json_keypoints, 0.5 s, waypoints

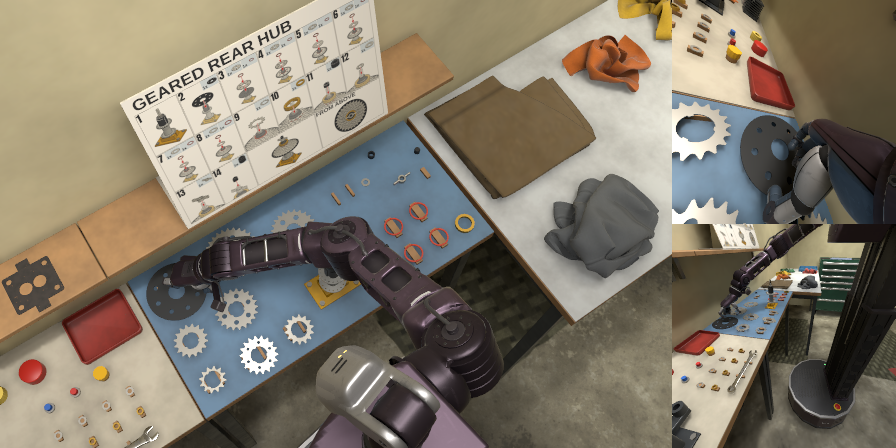R 572 24 830, 0 0 -100, 77 63 0, 32, tips 12 9 91, 13 70 92, 5 37 62, -8 34 56, -18 33 50. Base. Camera 14 114 2256, 30 -26 -92, -67 -74 -1
{"arm": {"points": [571.9, 23.6, 950.2, 552.1, 7.6, 830.1, 592.2, 40.5, 830.3], "thumb": [12.4, 8.8, 91.1], "index": [12.7, 69.9, 91.8], "middle": [5.2, 36.6, 62.4], "ring": [-8.1, 33.7, 55.6], "little": [-18.1, 33.0, 49.9]}, "base": [0.0, 0.0, 0.000]}

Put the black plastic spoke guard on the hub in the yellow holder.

{"arm": {"points": [567.9, 23.0, 923.1, 548.2, 7.1, 803.0, 588.1, 39.9, 803.3], "thumb": [12.3, 8.8, 91.0], "index": [12.7, 70.1, 91.8], "middle": [5.2, 36.6, 62.5], "ring": [-8.1, 33.7, 55.7], "little": [-17.9, 33.0, 49.7]}}
